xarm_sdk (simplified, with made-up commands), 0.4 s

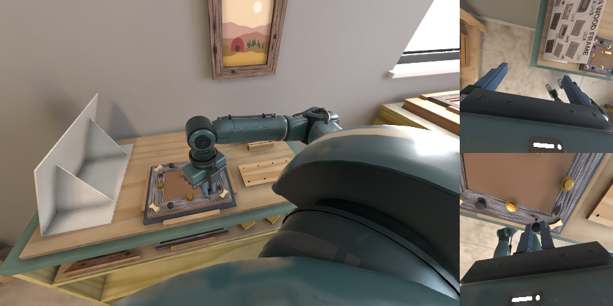R 356 -236 89, 0 0 -100, -3 -100 0, 16. L 597 254 413, 29 -19 -94, -56 -83 -1, 110. Base. Head -45 42. Camera 89 -59 523, 52 -53 -67, -71 -71 0
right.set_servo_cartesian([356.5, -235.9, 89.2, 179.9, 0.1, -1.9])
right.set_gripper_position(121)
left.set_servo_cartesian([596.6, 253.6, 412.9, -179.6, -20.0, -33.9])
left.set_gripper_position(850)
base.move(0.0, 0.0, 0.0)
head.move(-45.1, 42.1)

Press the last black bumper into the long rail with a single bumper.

right.set_servo_cartesian([355.7, -235.2, 83.2, 180.1, 0.0, -1.9])
right.set_gripper_position(0)
left.set_servo_cartesian([596.4, 253.2, 413.2, -179.6, -20.0, -33.9])
base.move(0.2, 0.1, 0.0)
head.move(-44.9, 42.1)
